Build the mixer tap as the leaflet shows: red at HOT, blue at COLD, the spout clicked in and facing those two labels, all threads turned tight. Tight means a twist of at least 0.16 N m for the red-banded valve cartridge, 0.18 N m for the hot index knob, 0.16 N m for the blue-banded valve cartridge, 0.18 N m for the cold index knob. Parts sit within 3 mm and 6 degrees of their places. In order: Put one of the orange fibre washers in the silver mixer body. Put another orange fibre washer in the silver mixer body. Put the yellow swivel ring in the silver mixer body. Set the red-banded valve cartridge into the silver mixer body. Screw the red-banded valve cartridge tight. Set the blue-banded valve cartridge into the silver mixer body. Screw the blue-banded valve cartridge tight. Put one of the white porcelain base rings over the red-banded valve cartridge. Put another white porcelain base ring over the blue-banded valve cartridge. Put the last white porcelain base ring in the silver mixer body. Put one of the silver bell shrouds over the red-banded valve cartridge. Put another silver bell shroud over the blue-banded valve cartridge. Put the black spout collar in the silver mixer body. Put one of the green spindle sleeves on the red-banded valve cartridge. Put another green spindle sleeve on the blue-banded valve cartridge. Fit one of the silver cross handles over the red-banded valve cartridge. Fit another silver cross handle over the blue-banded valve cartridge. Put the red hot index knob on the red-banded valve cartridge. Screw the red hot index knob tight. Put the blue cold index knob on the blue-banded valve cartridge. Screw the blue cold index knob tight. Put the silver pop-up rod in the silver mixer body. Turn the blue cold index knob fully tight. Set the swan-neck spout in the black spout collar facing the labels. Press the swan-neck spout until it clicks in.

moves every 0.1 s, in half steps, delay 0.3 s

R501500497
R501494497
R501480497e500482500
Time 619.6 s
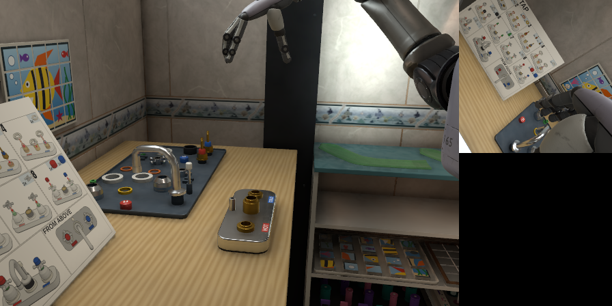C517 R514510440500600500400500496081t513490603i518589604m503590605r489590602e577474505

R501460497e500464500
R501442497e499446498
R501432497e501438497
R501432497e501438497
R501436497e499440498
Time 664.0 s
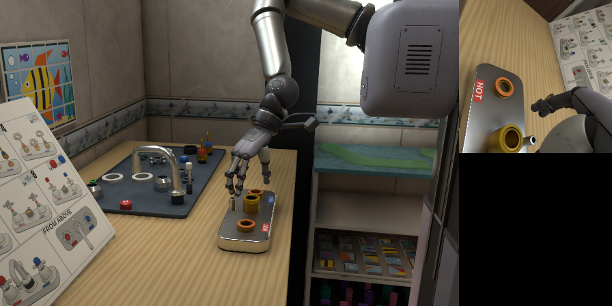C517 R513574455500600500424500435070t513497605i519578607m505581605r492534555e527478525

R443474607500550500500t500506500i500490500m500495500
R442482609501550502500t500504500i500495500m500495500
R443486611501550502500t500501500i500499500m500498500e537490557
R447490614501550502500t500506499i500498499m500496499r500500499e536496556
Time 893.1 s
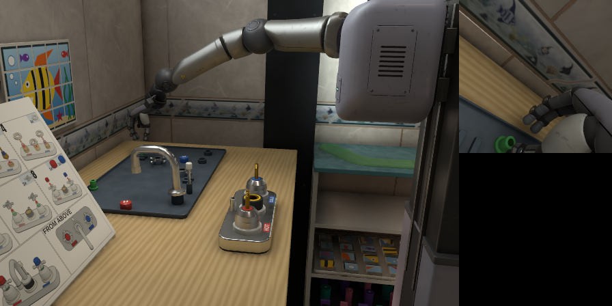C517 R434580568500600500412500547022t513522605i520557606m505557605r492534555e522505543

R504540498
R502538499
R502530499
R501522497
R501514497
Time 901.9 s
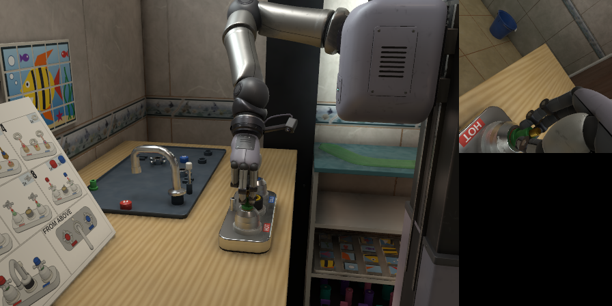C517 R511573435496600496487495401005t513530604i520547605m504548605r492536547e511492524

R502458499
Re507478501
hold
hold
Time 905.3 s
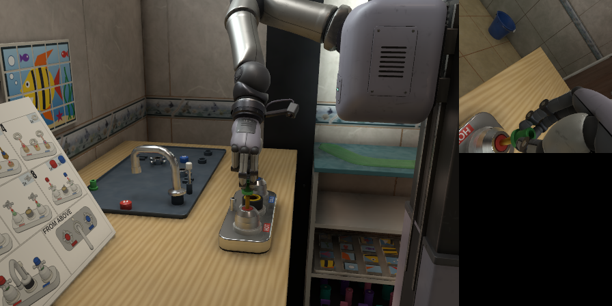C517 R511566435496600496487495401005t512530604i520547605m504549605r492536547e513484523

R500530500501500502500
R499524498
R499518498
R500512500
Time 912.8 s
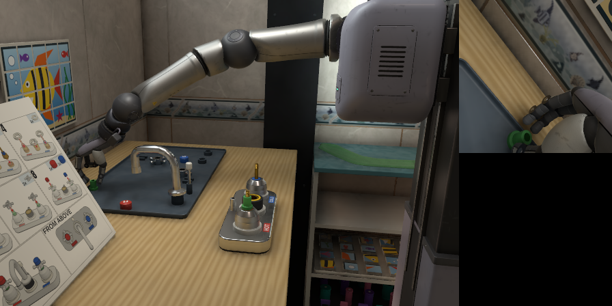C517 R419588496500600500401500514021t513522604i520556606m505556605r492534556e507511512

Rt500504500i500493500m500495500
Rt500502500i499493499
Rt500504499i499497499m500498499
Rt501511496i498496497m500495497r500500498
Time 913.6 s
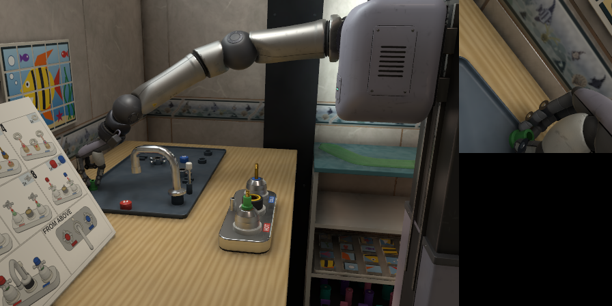C517 R419589496500600500401500514007t513528604i520546605m505548605r492534555e507512512

R504472498r500500498
R502456499
R502446499m500494497r500500498
R502452499
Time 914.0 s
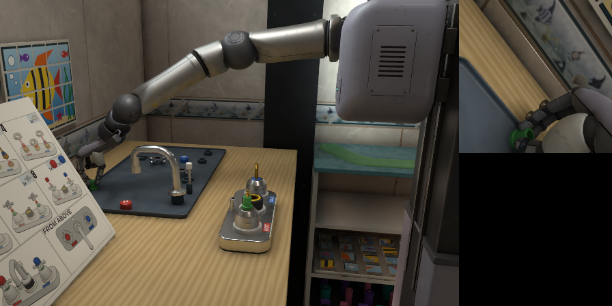C517 R419588496500600500401500514007t513529604i520547606m505549605r492534552e507512512

Rr500500498
hold
hold
Rt500510497r500501499
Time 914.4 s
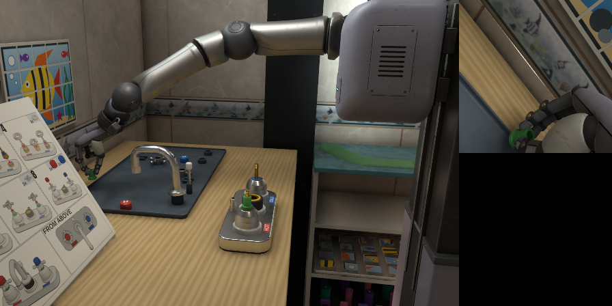C517 R419581496500600500401500514007t513529604i520547606m506549605r492534550e507506514

hold
B499500501
B494498510
Rr500501499 B484494526
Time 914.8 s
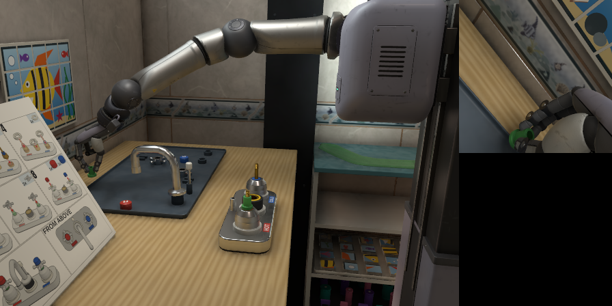C517 R419580496500600500401500514007t513529604i520547606m506549605r492534548e507505515

B472490545
R508492498 B464487559
B459485566
B459484567
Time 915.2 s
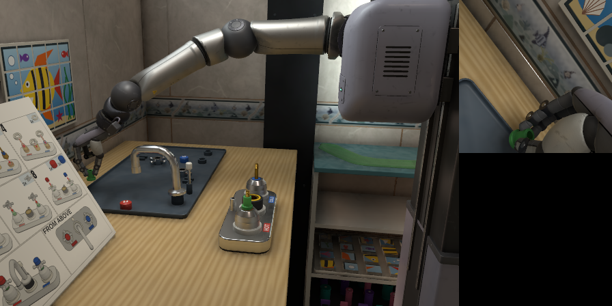C517 R421581489501600500400501509007t513528604i520547606m506549605r492535547e508505513

B463486561
B471489548
B482493531
hold
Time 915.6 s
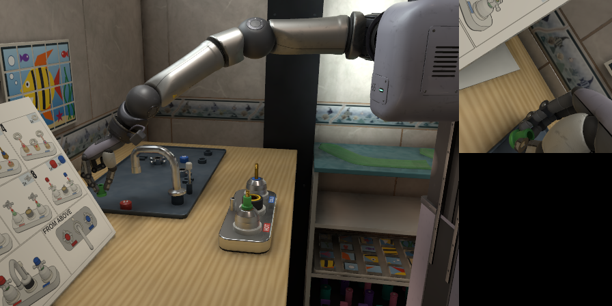C517 R436580462500600500400500491007t513528604i520547606m506549605r492536547e516505502

hold
hold
hold
hold
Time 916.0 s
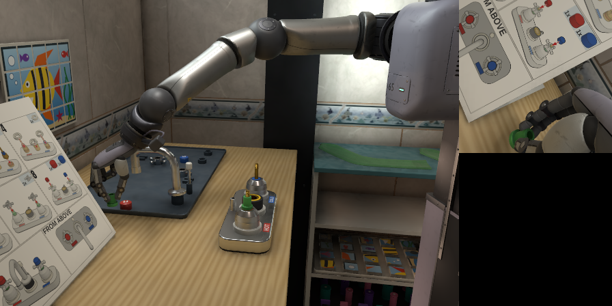C517 R443579452500600500401500483007t513528604i520547606m506549605r492536547e521505496

R508470501500510500500
R513446502500520500500
R528416507500532500500
R549400513500542500500
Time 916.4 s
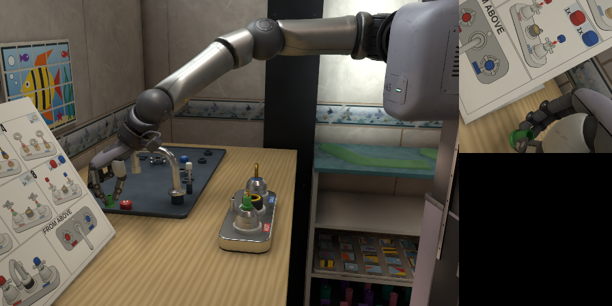C517 R442580452500600500401500483007t513528604i520547606m506549605r492536547e520505496

R575400523500548500500
R599412529500550500500t502512496i499495498m499494497
R614434534500552500500t502513496i499494498m499493497
R624452534502552500500t502515494i499493497m499492496
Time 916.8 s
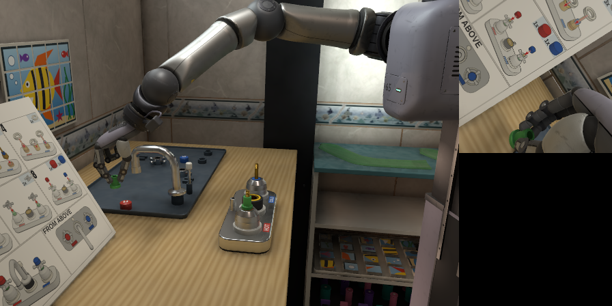C517 R446568453500600500400500500007t513528604i520547606m506549605r492536547e521494498

R631470537502552500500t501516494
R635480538502552500500t501515494
R635488538502552500500t501514495
R635494540502552500500
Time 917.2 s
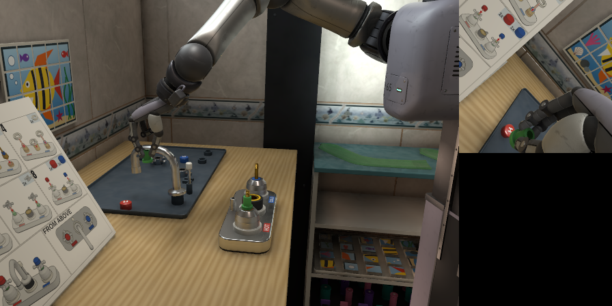C517 R463557458500600499404500528006t513529604i521547606m505549605r492536547e525477504

R635498540502552498500
R635500538500552498500
R635502538500552498500
R635502538500550498500
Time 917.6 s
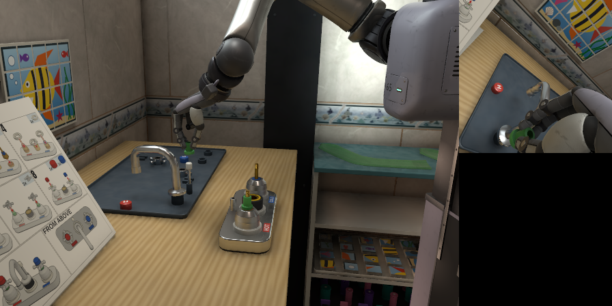C517 R484555464499600500415499553006t513530604i521547605m505549605r492536547e530467506

R624504534502546498500
R609506529502542498500
R577518521502530498500
R547526512502518500500
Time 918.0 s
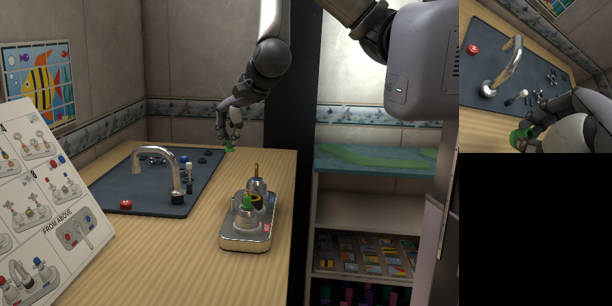C517 R504556471499600499433500574006t513530604i521547605m505549605r492536547e534462508

R523524504
R510516500
R504506499500502498500
hold
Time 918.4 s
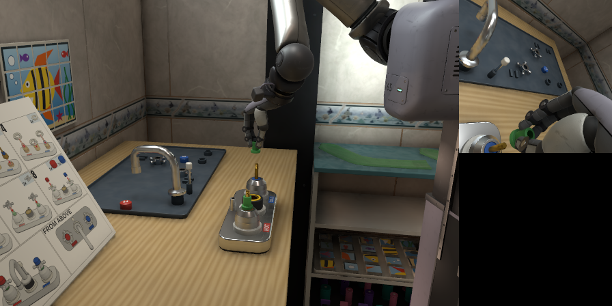C517 R516558474499600500446500584006t513530604i521547605m505549605r492536547e535461507

hold
hold
hold
hold
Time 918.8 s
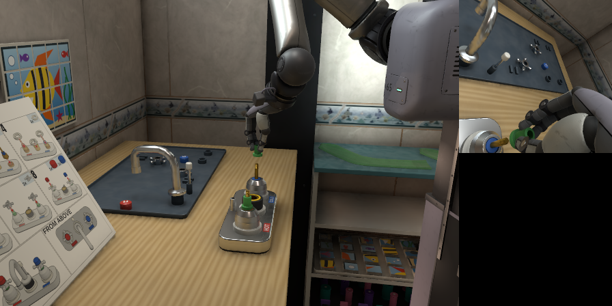C517 R517560474500600500447500585006t513530604i521547605m505549605r492536547e534462506

R500500498
hold
hold
R500500498
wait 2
R501510496507500503500
R501518492511500506500
R500524490511500506500
R501520492
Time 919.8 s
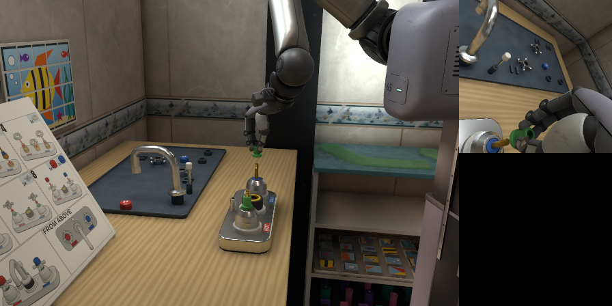C517 R517560474500600500447500585006t513530604i521547605m505549605r492536547e534462506

R501514496
R502510500
R502508500
R502506500
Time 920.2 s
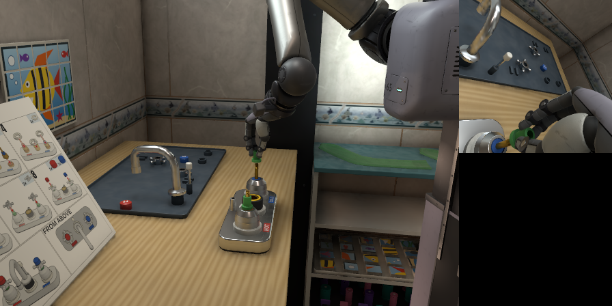C517 R516563473498600505447495585006t513530604i521547605m505549605r492536547e532465500

R502506500
hold
hold
hold
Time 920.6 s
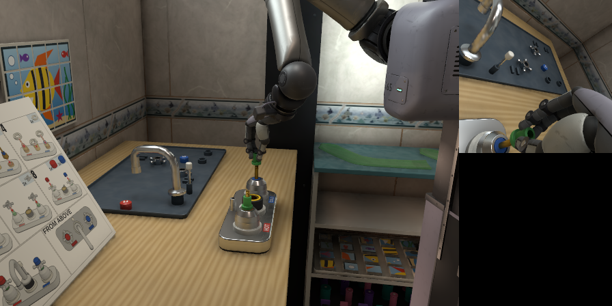C517 R517564473497600505447494585006t513530604i521547605m505548605r492536547e531466499

Rt500514495i498492497
hold
R502506498
R502516498
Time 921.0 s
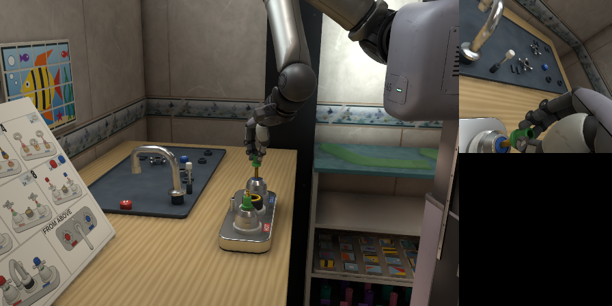C517 R517565473498600505447494585006t513530604i521547605m505549605r492536547e531466499

R502526498
R500532498
R500532498
R500528498
